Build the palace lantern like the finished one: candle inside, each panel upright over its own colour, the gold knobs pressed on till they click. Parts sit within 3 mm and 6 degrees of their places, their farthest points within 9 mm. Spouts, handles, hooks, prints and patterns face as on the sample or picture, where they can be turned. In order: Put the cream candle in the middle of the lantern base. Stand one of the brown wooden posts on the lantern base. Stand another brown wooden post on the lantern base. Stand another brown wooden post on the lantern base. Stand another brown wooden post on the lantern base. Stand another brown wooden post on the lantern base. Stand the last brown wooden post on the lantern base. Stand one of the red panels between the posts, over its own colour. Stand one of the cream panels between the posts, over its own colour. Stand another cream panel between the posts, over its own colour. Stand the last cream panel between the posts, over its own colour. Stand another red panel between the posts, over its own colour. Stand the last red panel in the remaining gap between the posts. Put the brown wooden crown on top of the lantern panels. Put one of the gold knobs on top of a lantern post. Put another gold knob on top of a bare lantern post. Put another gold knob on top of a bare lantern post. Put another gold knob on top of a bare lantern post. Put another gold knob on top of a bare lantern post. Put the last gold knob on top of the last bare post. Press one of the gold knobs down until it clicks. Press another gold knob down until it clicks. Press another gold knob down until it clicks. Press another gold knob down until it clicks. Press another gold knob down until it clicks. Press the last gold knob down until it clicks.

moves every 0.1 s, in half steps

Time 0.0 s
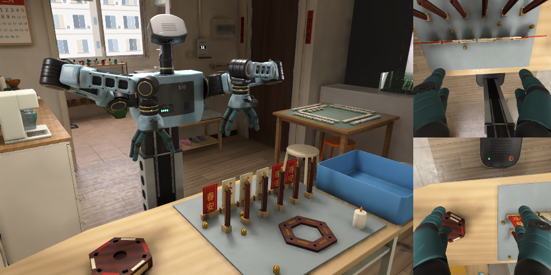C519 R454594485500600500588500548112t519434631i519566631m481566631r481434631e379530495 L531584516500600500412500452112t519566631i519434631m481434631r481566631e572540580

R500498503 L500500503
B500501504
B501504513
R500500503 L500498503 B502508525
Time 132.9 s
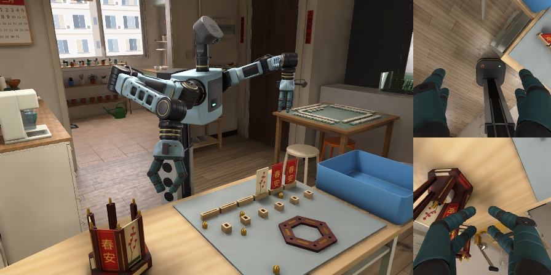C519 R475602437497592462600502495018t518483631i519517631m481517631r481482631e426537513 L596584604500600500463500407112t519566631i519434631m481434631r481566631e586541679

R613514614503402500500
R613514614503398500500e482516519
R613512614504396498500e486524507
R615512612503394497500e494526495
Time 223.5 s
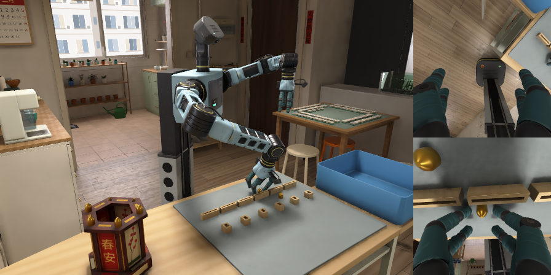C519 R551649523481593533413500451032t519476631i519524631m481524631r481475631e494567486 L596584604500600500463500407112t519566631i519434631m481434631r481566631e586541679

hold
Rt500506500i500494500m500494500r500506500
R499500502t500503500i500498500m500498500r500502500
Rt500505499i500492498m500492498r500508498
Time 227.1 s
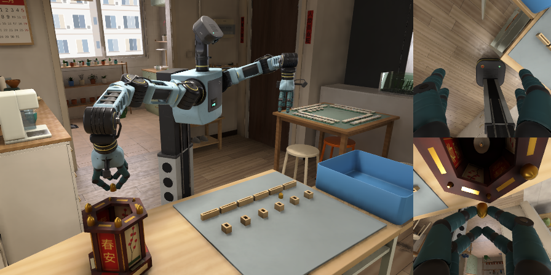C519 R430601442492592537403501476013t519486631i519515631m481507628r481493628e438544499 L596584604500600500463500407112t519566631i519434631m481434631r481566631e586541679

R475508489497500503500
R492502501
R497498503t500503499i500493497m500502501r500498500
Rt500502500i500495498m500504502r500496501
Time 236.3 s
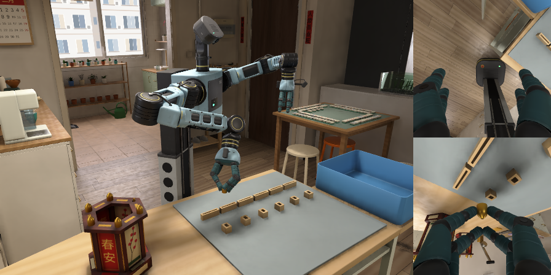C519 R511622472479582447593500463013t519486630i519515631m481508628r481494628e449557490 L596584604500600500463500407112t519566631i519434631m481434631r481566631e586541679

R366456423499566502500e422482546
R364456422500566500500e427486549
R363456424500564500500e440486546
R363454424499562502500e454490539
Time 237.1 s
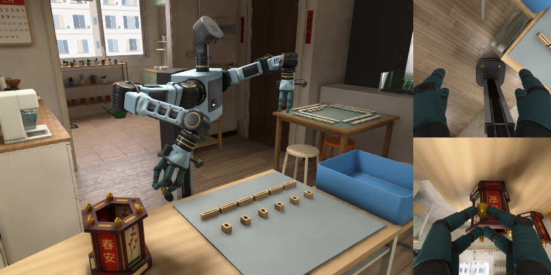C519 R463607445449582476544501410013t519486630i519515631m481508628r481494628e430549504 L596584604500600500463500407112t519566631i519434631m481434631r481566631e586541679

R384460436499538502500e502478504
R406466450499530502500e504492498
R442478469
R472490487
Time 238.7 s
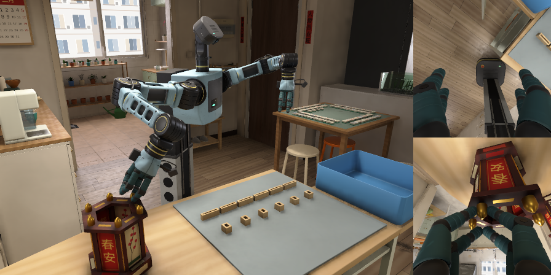C519 R444606436444582486525501403013t519486630i519515631m481508628r481494628e431547504 L596584604500600500463500407112t519566631i519434631m481434631r481566631e586541679

hold
hold
Rt500505499i500491496m500500501r500500501
Rt500504499i500492497m500502501r500499501
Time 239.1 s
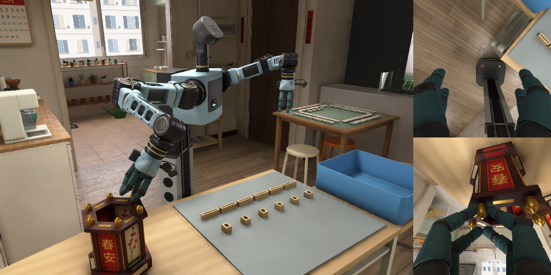C519 R444606435444582486525501403013t519485631i519514631m481508628r481493628e431547504 L596584604500600500463500407112t519566631i519434631m481434631r481566631e586541679

Rt500502500i500494498m500503502r500497502
Rt500503499i500495498m500503501
R499498504
Rr500499500
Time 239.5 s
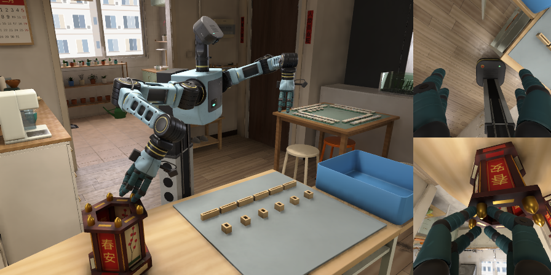C519 R444606436444582486525501403014t519485631i519515631m481511630r481491630e431547504 L596584604500600500463500407112t519566631i519434631m481434631r481566631e586541679

hold
hold
R497496503t500502500i500497499
R497494503t500499500i500499500
Rt500498500i500502500m500502500r500498500
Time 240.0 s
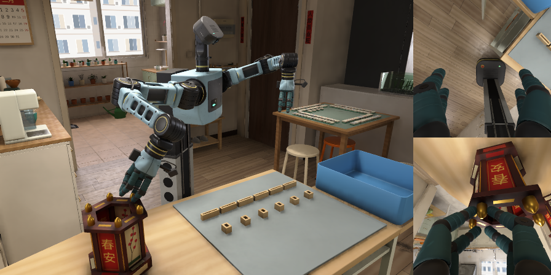C519 R444606436444582486525501403014t519485631i519515631m481511630r481491629e431547504 L596584604500600500463500407112t519566631i519434631m481434631r481566631e586541679

Rt500496500i500504500m500505500r500495501
Rt500494500i500506500m500507501r500491501
Rt500496500i500504500m500507501r500491501
Rr500493501
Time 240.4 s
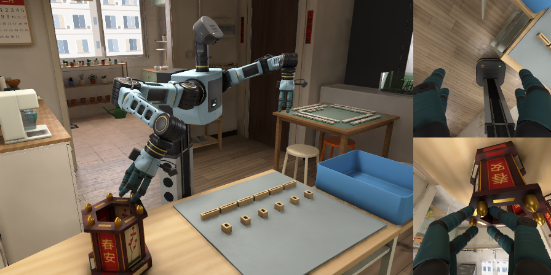C519 R444606436444582486525501403025t519479631i519520631m481517630r481484630e431547505 L596584604500600500463500407112t519566631i519434631m481434631r481566631e586541679

R499496504t500505500i500495500m500497501r500503501
R499476504i500495500m500496501r500504501
R496458505498502499500t500505500i500495500
R488458505498508496500t500505500i500495500m500495500r500505500
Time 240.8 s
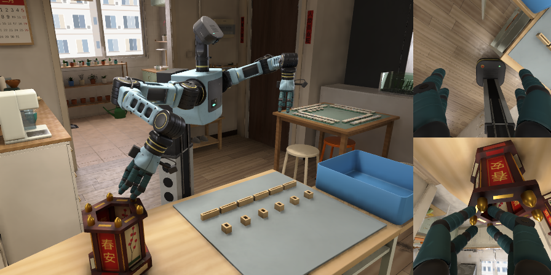C519 R444603436444582486525500403016t519484631i519516631m481515631r481485631e430546505 L596584604500600500463500407112t519566631i519434631m481434631r481566631e586541679

R476470506499514492500t500505500i500495500m500494500r500506500e495486509
R457482508502522486500t500505500i500495500m500494500r500506500
R440490509501530480500t500505500i500495500m500494500r500506500
R430496512501536477500t500505500i500495500m500494500r500506500
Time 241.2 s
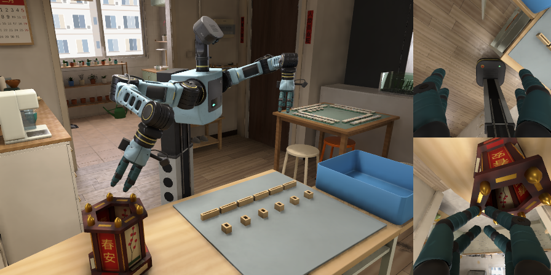C519 R438599437450586493513499401005t519489631i519511631m481509631r481491631e428544508 L596584604500600500463500407112t519566631i519434631m481434631r481566631e586541679

R429502513501538474500t500505500i500495500m500495500
R440508512500532479500t500505500i500495500
R455512509500524484500t500504498i500494498m500492497r500508497
R476514506t500514493i500480489m500478488r500522488
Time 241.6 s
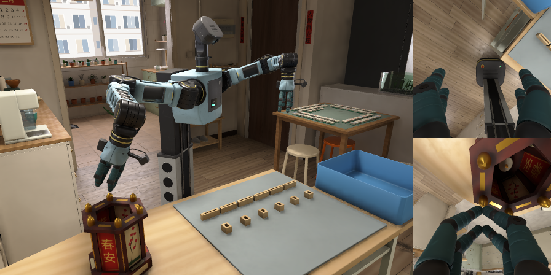C519 R427600439461592502492499400000t519494632i519507632m481507632r481494632e426545510 L596584604500600500463500407112t519566631i519434631m481434631r481566631e586541679

R489512504500506497500t500509496i500487494m500485493r500515493
R496512505t500503499i500495498m500493497r500507497
R497512503t500502499i500496498m500494497r500506497
R497512503m500494497
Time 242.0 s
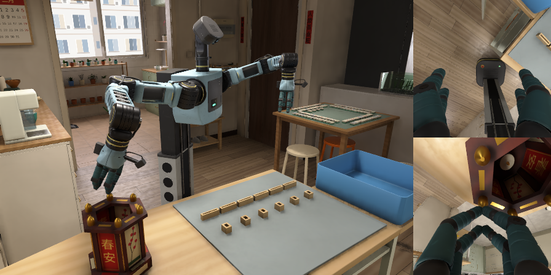C519 R426603439462593503489499401000t519494631i519507631m481506632r481494632e425546511 L596584604500600500463500407112t519566631i519434631m481434631r481566631e586541679

R497514503m500494497
R496518502t500504498i500493497m500490495r500510495
R494522500
R494526500t500504498i500492497
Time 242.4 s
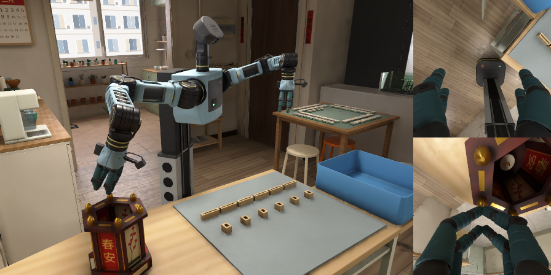C519 R426603439463593503489499401000t518495630i519507630m481506631r481494631e425546511 L596584605500600500463500407112t519566631i519434631m481434631r481566631e586541679

R493530499
Re498514499
hold
hold
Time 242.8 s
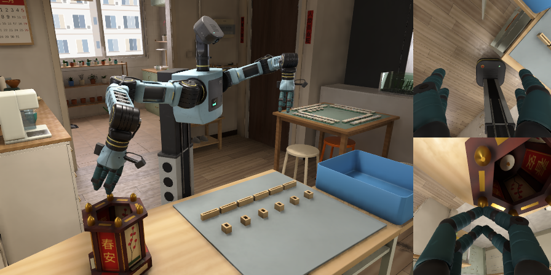C519 R426603440464593502489498401000t518495629i519507629m481506631r481494631e425547511 L596584605500600500463500407112t519566631i519434631m481434631r481566631e586541679

hold
hold
R496514499
R497500500
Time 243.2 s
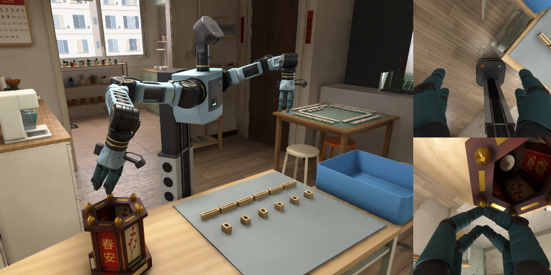C519 R426603440464593502489498401000t518495629i519507629m481506631r481494631e425547511 L596584605500600500463500407112t519566631i519434631m481434631r481566631e586541679

R497486503
R497474503
R490470494502504501500t500504499m500489496r500511496
R480472478500510500500t500505499i500491497m500488495r500511495
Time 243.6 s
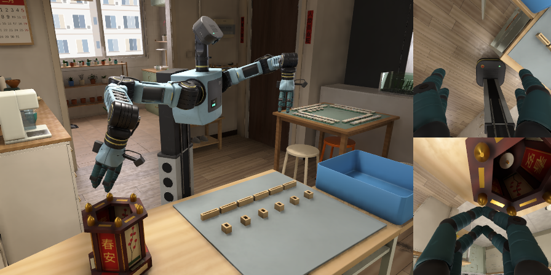C519 R425600439463593504489500401000t518495630i519506630m481506631r481494631e425546511 L596584604500600500463500407112t519566631i519434631m481434631r481566631e586541679

R466484453500518500500t500507498i500490496m500487494r500513494
R458496435499522502500t500508497i500488495m500486493r500514493
R458508435500522503500t500509496i500486493m500484492r500515492
R464516449499518502500t500509495i500485492m500483491r500516491
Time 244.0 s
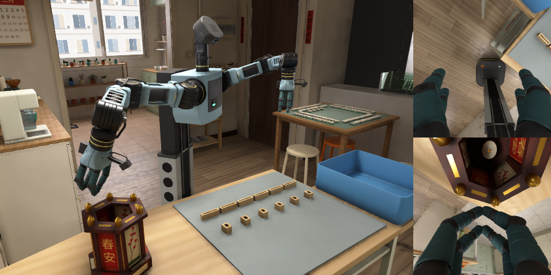C519 R419599429464593509477500403000t518495631i519506631m481506632r481495632e434548501 L596584604500600500463500407112t519566631i519434631m481434631r481566631e586541679

R476516472t500510495i500484492m500482491r500518491
R486512491t500508497i500487494m500485493r500514493
R493510502t500501499i500496498m500494497r500505497
R497512503m500495497
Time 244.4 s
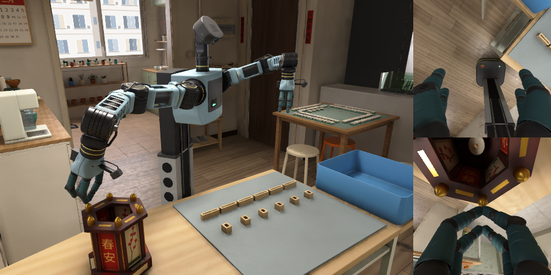C519 R416602425464593510472500404000t518495631i519506631m481506632r481494632e439550497 L596584604500600500463500407112t519566631i519434631m481434631r481566631e586541680

R499514502i500496498r500505497
R499516502t500502499r500506497
R497516503t500504498i500493497m500491496r500510496
R496520502
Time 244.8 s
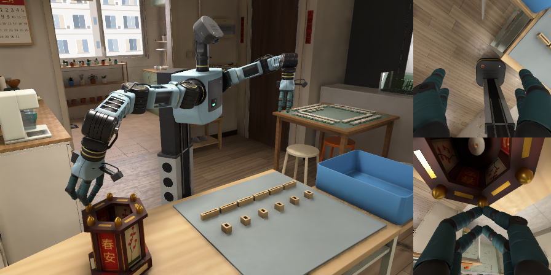C519 R416604426464593509472499404000t518494630i519508631m481506631r481494631e439550497 L596584605500600500463500407112t519566631i519434631m481434631r481566631e586541679

R496522502t500505498i500491496m500490496
R494526500r500510496
R496526499t500504498i500491496m500491496r500509496
Rt501505499i500489497m500490496r500510496
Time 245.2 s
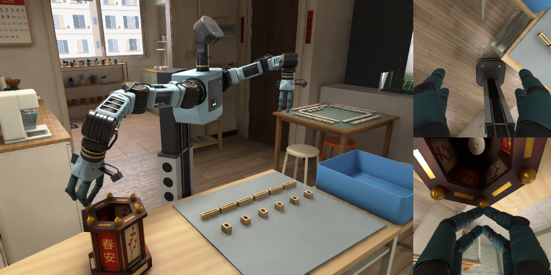C519 R416604426465593509472498404000t518495630i519509630m481506631r481494631e439551497 L596584605500600500463500407112t519566631i519434631m481434631r481566631e586541679

hold
hold
R495526496
R494530498
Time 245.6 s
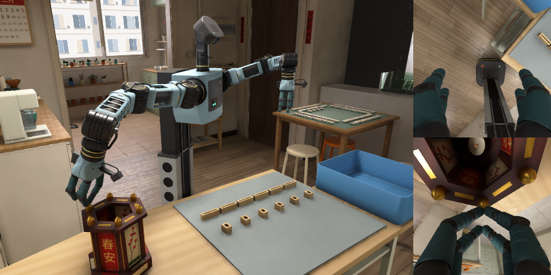C519 R416604426465593508472498404000t518496630i519510630m481506632r481494632e438551497 L596584605500600500463500407112t519566631i519434631m481434631r481566631e586541679

hold
hold
hold
R494514498
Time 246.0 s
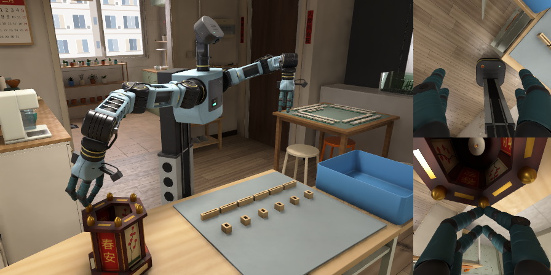C519 R416604426465593508472497404000t518496630i519510631m481506632r481494632e438551497 L596584605500600500463500407112t519566631i519434631m481434631r481566631e586541679

R497498500e497504500
R499482502
R499470504
R500468506503494503500t500505497m500489495r500511495
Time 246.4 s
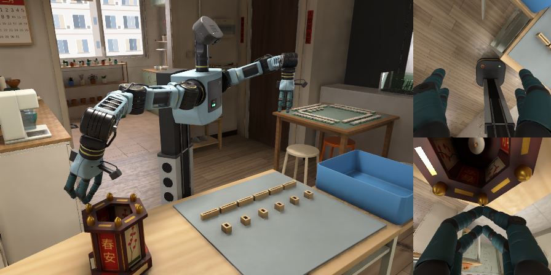C519 R415602426464593509473499404000t519496630i519506631m481506632r481494632e437550498 L596584603500600500463500407112t519566631i519434631m481434631r481566631e586541679

R505472504502484501500t500504498i500491496
R508482496500470500500t500505497i500490495m500487494r500512494
R508492488500460500500t500507497i500488494m500486493r500513493
R507498485499458502500i500487494m500485493r500515493e498458509
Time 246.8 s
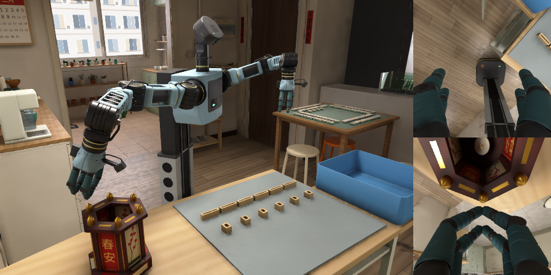C519 R417599424463593503491500400000t519495630i519506631m481506632r481495631e436549499 L596584604500600500463500407112t519566631i519434631m481434631r481566631e586541679

R505498488499472502500t500509496i500486493m500484492r500516492e510446506
Ri500484492m500483491r500517491e513456503
R502496501498496499500t500504498i500493497m500491496r500508496
Rt500502499i500496498m500494497r500505497
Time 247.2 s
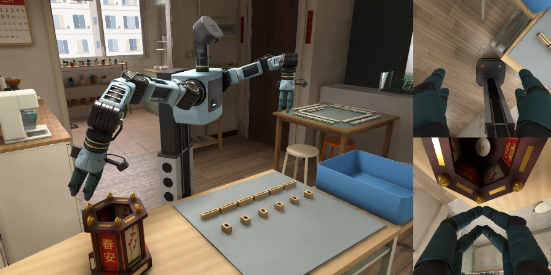C519 R418598423462593499500499400000t519495630i519506631m481506632r481494632e438541500 L596584604500600500463500407112t519566631i519434631m481434631r481566631e586541679

Rt500501499
Rm500495497
hold
Ri500496498
Rr500505497
Rr500505498
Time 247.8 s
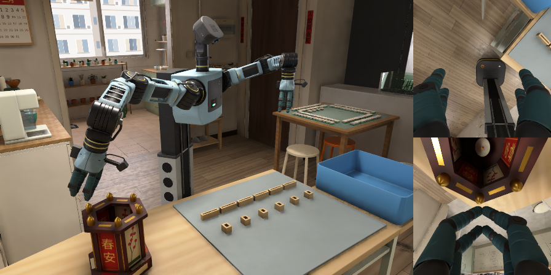C519 R418599423462593499500499400000t519494630i519507631m481506631r481494631e437541500 L596584604500600500463500407112t519566631i519434631m481434631r481566631e586541679

R500496503500502500500
R502494504500506500500m500495498r500505498
R506492505500514500500
R511492509500524500500
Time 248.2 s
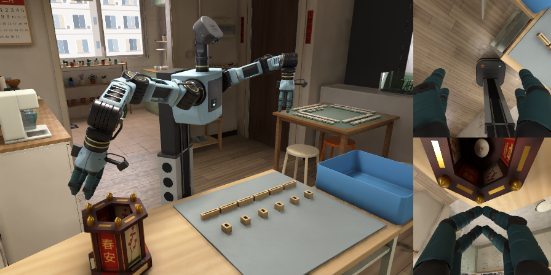C519 R418598423462593501495499400000t519494630i519507631m481506631r481494631e438541499 L596584604500600500463500407112t519566631i519434631m481434631r481566631e586541679

R517494511500536500500r500505498
R521498512500546500500t500502499m500496498
R522498514500554500500r500504498
R527498515500562500500
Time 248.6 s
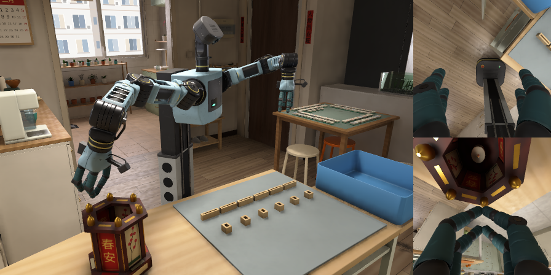C519 R422597425464593512467499406000t519494630i519507631m481506631r481494631e442543496 L596584604500600500463500407112t519566631i519434631m481434631r481566631e586541679

R531498516500570500500
R534498518500576500500
R531500519500572500500i500497498r500504498
R524500518500558500500
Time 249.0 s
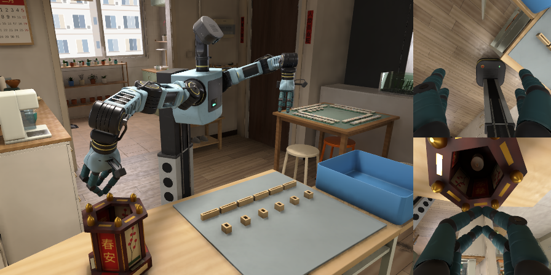C519 R428597428473593526430499429000t519494630i519507631m481506631r481494631e451548490 L596584604500600500463500407112t519566631i519434631m481434631r481566631e586541679

R518502515500544500500
R515500513500536500500e532520487
R514498512500532500500e537516487
R512500513500532500500e539512485
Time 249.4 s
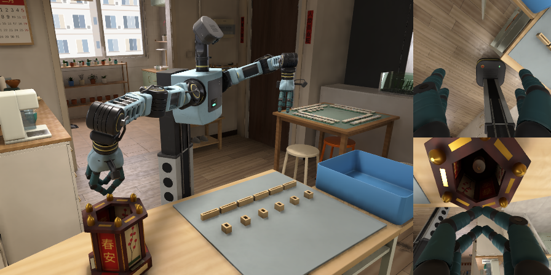C519 R431597429479593531415499447000t519494630i519507630m481506631r481494631e456551488 L596584604500600500463500407112t519566631i519434631m481434631r481566631e586541680

R514502514500532500500e536508488
R514502514498532499500e525506492
R512500513498530499500m500497498
R512498513498530499500
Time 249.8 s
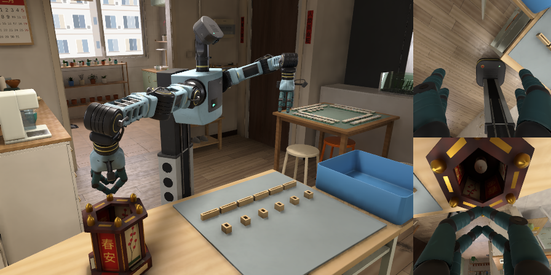C519 R434597431486593534407499465000t519494630i519507630m481507631r481494631e461553486 L596584604500600500463500407112t519566631i519434631m481434631r481566631e586541679

R512498513500530500500
R515500513500534500500r500503498
R524500515501552498500
R530498515500564497500e483498504
